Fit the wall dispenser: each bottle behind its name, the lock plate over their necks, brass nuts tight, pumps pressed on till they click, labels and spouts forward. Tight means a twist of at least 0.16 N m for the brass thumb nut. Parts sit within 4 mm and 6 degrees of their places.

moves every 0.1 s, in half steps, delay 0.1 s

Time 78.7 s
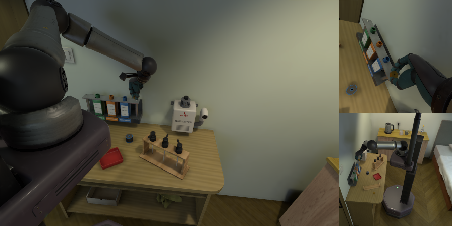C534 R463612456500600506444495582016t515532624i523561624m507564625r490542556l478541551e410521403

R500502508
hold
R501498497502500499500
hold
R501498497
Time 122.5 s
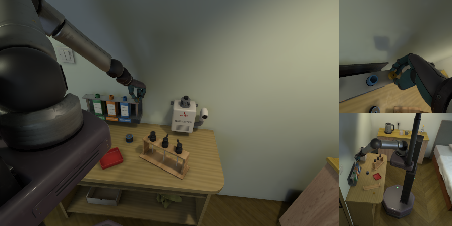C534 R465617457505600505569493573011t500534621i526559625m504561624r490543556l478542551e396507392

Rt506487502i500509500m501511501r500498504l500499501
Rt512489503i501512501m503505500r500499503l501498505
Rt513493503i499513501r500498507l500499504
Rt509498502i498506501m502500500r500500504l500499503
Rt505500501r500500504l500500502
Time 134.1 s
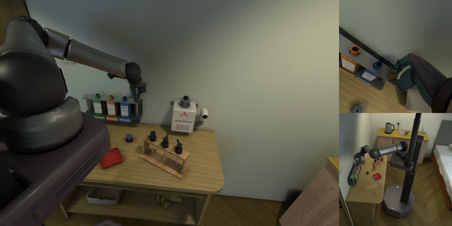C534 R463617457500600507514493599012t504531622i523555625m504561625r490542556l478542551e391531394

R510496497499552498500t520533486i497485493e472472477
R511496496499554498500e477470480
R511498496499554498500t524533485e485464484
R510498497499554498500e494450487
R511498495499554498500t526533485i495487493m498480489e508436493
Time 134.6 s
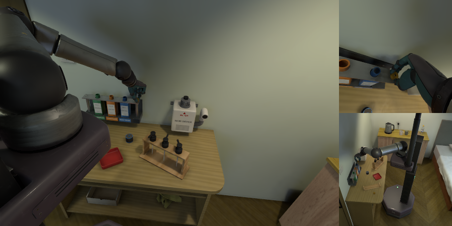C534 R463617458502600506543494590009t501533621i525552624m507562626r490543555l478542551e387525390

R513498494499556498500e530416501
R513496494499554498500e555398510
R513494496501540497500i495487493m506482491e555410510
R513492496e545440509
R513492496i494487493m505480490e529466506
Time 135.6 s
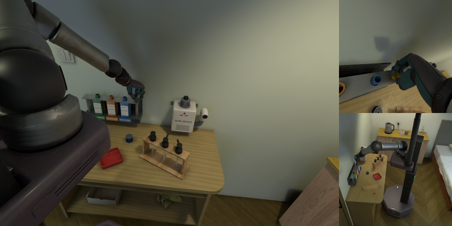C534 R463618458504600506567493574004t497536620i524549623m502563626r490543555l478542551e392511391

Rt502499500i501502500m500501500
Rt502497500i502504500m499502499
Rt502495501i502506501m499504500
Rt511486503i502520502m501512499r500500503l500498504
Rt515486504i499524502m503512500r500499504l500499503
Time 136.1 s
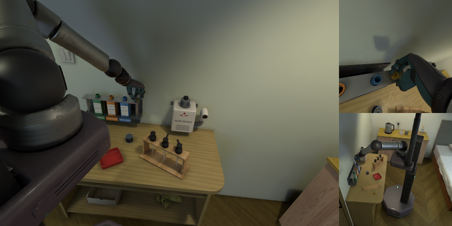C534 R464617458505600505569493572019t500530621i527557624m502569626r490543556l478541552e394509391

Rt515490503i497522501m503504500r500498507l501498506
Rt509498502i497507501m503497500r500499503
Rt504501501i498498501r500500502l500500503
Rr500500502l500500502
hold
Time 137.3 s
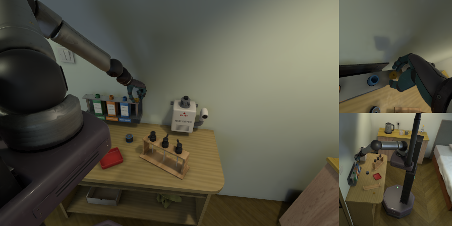C534 R465617457505600504564494576035t514522624i524572625m506572625r490540566l479539559e391513391

R499496498503434501500
R500496500503422501500
R501494502503416501500e518580524
R500496500502416499500
R499496498503416501500
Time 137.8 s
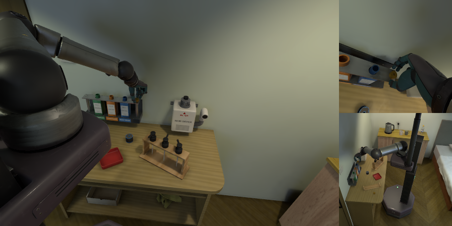C534 R464617457502600506520494598035t515522624i524572625m506572625r490540566l479539559e389532393

R501498497503416501500e561538542
R501498497503416501500
R503498495501416502500
R501498496501418502500e572530536
R503498495501430502500
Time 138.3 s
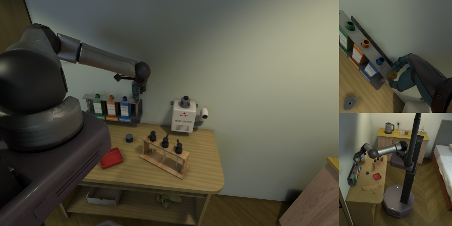C534 R464617457498600506463494593035t515522624i524572625m506572625r490540566l479539559e401538401

R503498495501444502500
R503498495501466502500
R501498497
hold
R501498497500498500500
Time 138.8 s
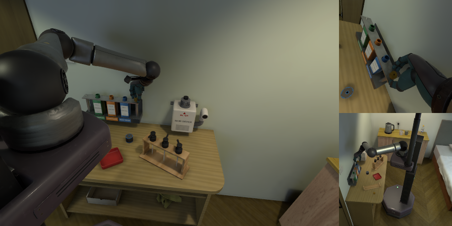C534 R464617457496600506441493580035t515522624i524572625m506572625r490540566l479539559e408541403

hold
hold
Rt500505500i500495500m500495500
hold
Rt500505500i500495500m500495500
Rt500504500i500495500m500495500
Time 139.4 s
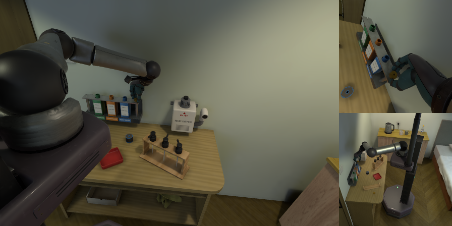C534 R464617457496600505441493580025t515527624i524567625m506567625r490540566l479539559e408541403

Rt500504500i500495500m500495500
Rt500499500i500495500m500495500
Ri500495500m500495500
Rt501509498i499497499m500497499
Rt502524493i499492497m500492496r500501498l500500498
Rt504535486i498486494m499487493r500500497
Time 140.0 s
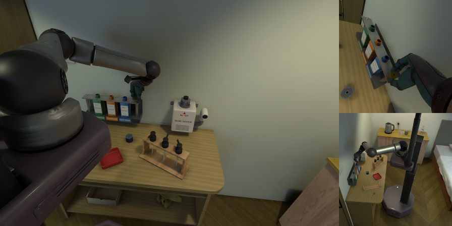C534 R464617457496600505441493580018t515528624i524562625m506562626r490540565l479539559e408541403

R501500497500502500500t504535485i498484494m499485492l501500497
R499498498500514500500t504535485i497483493m499483492r500500497
R500498500500530500500t501527490i497487495m500487494r500500497l501500498
R500498500500542500500t501526490l500500498e466490485
R502498499500548500500t502525491i498489496m500488495r499500497l500500498
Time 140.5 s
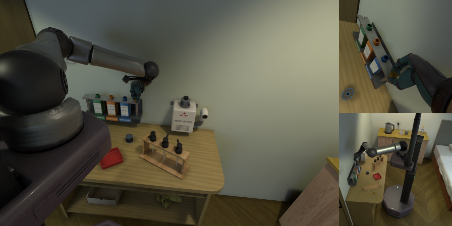C534 R464617457497600505454494589016t513530624i524560625m506562625r491540561l479539555e405539402

R502498499502550499500t504528489i498488496m500486494l500500498
R502498499502552499500t506531487i497486495m499484492r500501497l500501498
R504498501502552499500t508534485i497486494m499482491r500501498l500501498e455488476
R504498501500552500500m499481491r500501498
R504498501500552500500t511534485r500501499l500501499
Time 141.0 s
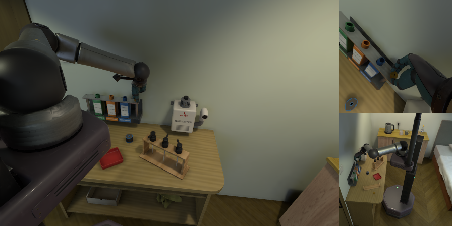C534 R463617457499600506486494599015t509531623i525558624m507563625r490541557l479540552e396536398

R504496501500552500500t512534485l500501499
R506496500502552499500e460484473
R506496500502550499500t516534485i496488496r499501499l500501499
R506496500501538497500
R508496500t520534485i497490496m498480490r499502499
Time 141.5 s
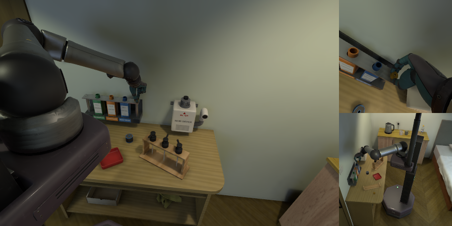C534 R463617457501600507516493598013t504532623i524555624m508563625r490542556l478542551e389533393

Rt522535485
Rt523535484r500501500
Rt524535484m495479489
hold
Rt517528490i497492497m494482491
Rt507510498i498497499m497494498
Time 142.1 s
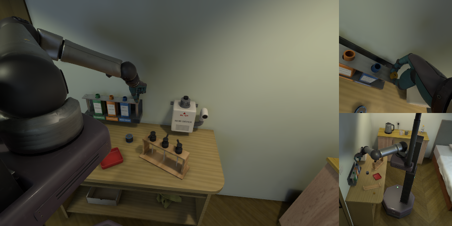C534 R463617457501600507519493598013t505531623i525556624m511563625r490543556l478542551e388533392

Rt500499500i500501500m500501500
Rt500497500i500504500m502503500
Rt501495500i500506500m502505500
Rt507490501i500515501m500510500r500498503l500498503
Rt509492501i500515501m497506500r500499503l500499503
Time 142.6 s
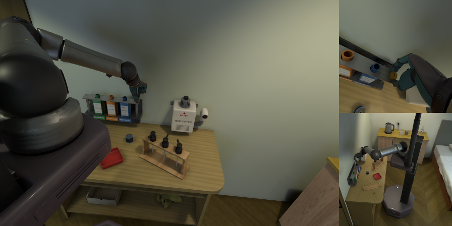C534 R464617457502600507520493598026t506525623i526563624m512569626r490543557l478542551e388532393

Rt508496501i498510501r500498506l501498506
Rt505500501i498503501m496499500r500499504l501500504
Rt502501500i498499500l500500503
Rt501501500r500500502l500500502
Rt501501500i500499500r500500502
Rr500500502
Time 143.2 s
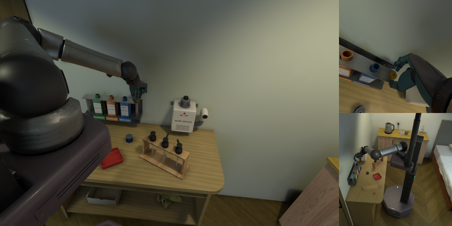C534 R464617457502600507520493598035t515522624i524572625m507572626r490541564l478540558e388532392

Rr500500502l501500501
Rr500500502
Rl500499501
Rl500499501
R501498497500498500500
R501498497500488500500
R501498497500474500500
R501500497501456502500
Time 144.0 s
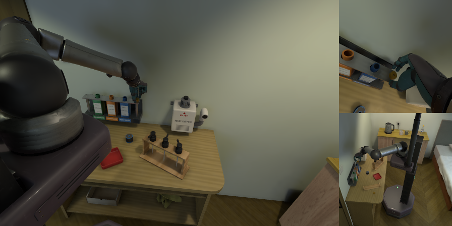C534 R464617457502600507514493599035t515522624i524572626m507572626r490541566l478539560e389533393

R501500497501442502500e543524531
R501498497501432502500
R501498496500426500500
R501498496500424500500e566526536
R503498495501426502500
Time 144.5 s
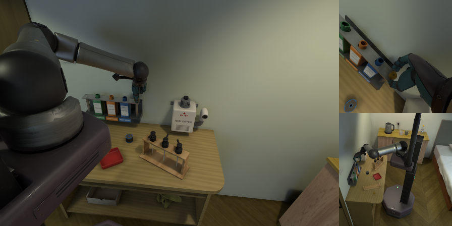C534 R464617457498600506465494593035t515522624i524572626m507572626r490541566l478539560e400537400

R501498496501438502500
R503496495501452502500e543520522
R501498496501470502500
R501500497500484500500
hold
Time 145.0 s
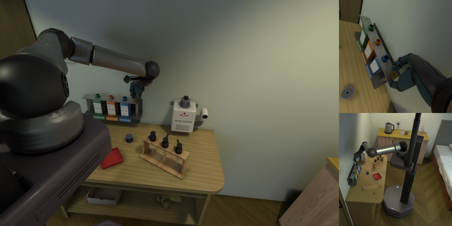C534 R464617457496600505441493580035t515522624i524572626m507572626r490541566l478539560e408541403

hold
hold
R501484497t500498500i500502500m500502500
R498468494501500502500
R488446487502502506500t500498500i500502500
R471436475503502510500
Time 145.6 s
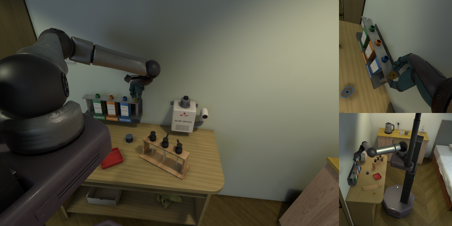C534 R464614457496600506441493580038t515521624i524573626m507573626r490541566l478539560e407538403

R443452459503504518500e463460482
R417484442504504526500e453470477
R398518429506502532500e448488474
R393538424506502532500e452494475
R392548422505502530500e454504474
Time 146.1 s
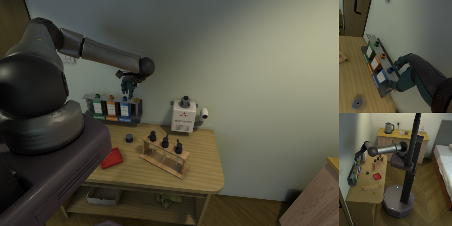C534 R449610448482598509444482581039t515520624i524574626m507574626r490541566l478539560e398533399

R390552421504502526500e449504470
R390554421504502520500e443508463
R388554422502502514500e436510455
R388554422502504508500
R388554422
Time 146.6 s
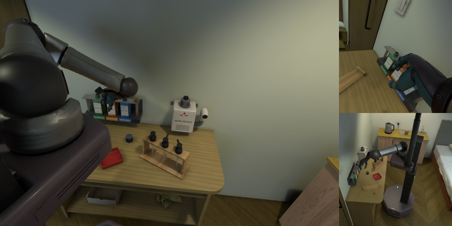C534 R426620433467594512449472581039t515520624i524574626m507574626r490541566l478539560e386534391

R388554422499504498500e421496428
R386554422498504494500e418488418
R384554423498504486500e415484401
R384552423497504482500e415476388
R384552423495504476500e417468373
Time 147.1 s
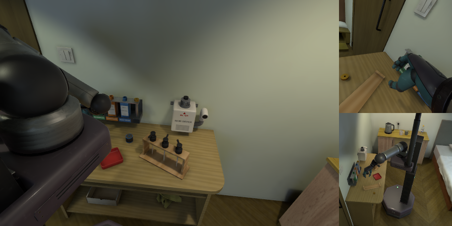C534 R401633417472595513451474583039t515520624i524574626m507574626r490541566l478539560e370532374

R382552423493504471500e426460364
R382554423492504469500e435460357
R387556424492504467500e446464358
R407564435493504471500
R430570450495502478500
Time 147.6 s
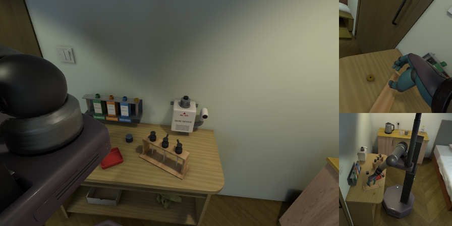C534 R381643404490599509449487585039t515520624i524574626m507574626r490541566l478539560e357525348

R459566469498502486500
R478554484
R492534494
hold
hold
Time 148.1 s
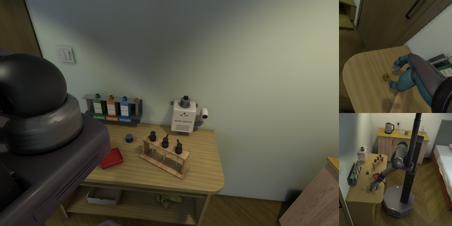C534 R374654398499600507449493586039t515520624i524574626m507574626r490541566l478539560e355531342

hold
hold
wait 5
R500510500t500504500i500498500m500498500
R498522501t501509499i499495500m500496499r500500498l501500498e497520499
R498536501t500501500i500498500m500499500r500499500l501500500e497536499
